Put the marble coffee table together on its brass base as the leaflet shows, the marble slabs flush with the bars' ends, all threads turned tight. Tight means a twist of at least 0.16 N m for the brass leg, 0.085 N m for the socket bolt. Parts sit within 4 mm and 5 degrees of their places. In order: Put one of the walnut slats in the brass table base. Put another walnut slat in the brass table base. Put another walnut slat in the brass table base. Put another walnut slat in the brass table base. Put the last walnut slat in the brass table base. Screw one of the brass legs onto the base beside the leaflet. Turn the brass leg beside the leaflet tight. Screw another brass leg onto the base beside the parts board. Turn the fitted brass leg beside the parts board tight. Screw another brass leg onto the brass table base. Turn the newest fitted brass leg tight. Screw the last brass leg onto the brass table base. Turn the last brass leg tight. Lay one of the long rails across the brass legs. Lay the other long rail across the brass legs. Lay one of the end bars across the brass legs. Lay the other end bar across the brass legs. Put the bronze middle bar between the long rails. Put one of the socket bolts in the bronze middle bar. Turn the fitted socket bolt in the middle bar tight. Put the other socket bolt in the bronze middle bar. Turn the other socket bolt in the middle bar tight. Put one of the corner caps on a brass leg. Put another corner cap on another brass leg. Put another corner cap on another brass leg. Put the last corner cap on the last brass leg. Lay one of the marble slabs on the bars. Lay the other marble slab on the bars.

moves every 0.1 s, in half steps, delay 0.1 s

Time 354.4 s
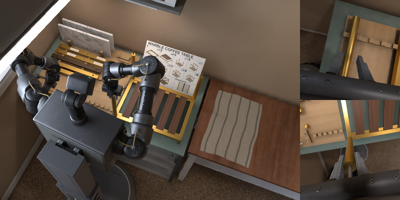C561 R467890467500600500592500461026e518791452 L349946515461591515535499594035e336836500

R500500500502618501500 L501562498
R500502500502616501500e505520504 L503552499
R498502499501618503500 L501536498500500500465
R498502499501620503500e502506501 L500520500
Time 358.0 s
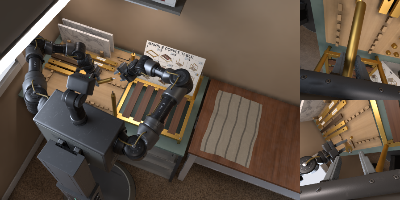C561 R473877498445579525570561462045e554800439 L444915508535593486536501593025e363830511

R501514511513476506500 L537486497
L513492498499500496500
hold
hold
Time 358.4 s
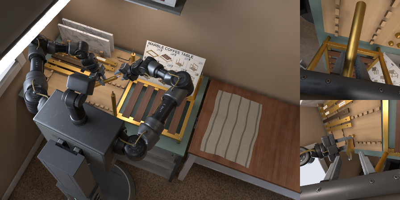C561 R473879499440577523572564474045e555803439 L449913508539591484536501593025e365830512

hold
hold
R489516503
R474530509
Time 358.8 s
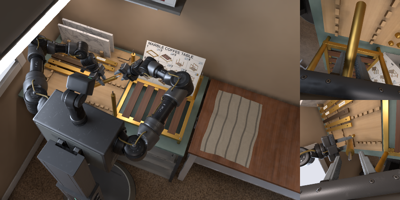C561 R472880500440576523572564473045e554804440 L449913508539591485536501593025e364830512

R463546512
R458550514497498501500e462532528
R465544512
R474530509500500500500
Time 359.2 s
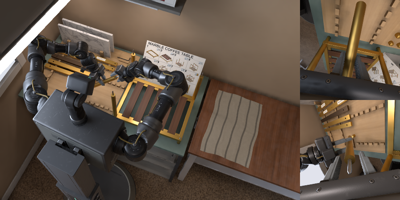C561 R465889502439576522572564473045e547810445 L449913508539591485536501593025e364830512

R489516503
hold
R500500500
R500500500500500500460
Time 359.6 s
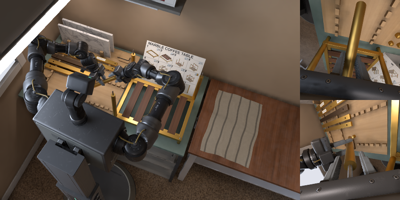C561 R463891503440577522572564473045e546812446 L449913508539591485536501593025e364830512

R498500499500500500460
R500500500500500500460
hold
hold
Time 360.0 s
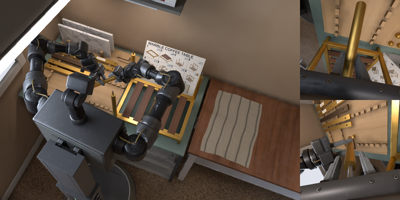C561 R463892503440577522572564473040e546812446 L449913508539591485536501593025e364830512

R501498498500500500460
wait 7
R499498497
hold
hold
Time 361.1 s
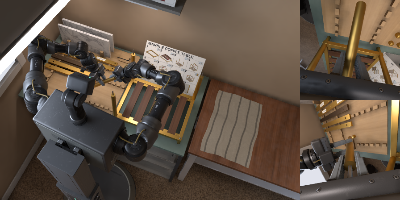C561 R463891503440577522572564473025e546812446 L449913508539591485536501593025e364830512

R501498498
hold
L500500500500498500520
hold
L500500500
hold
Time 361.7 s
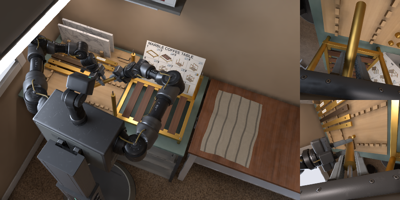C561 R463892503440577522572564473025e545812446 L449913508539591485535500593032e364830512

hold
hold
L496488501
L484464505
R508506494502498501500 L457456512503500505493
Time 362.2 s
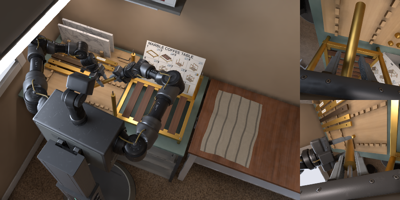C561 R463891503440577522572564473025e545812446 L449913508539591485535501594045e364830512

R521520486503494499500 L420470515505500512500
R545522468506484495500 L394496519506500521500
R568506450507470490500 L383514520507500523500
R586490439510460486500 L383522520509500526500
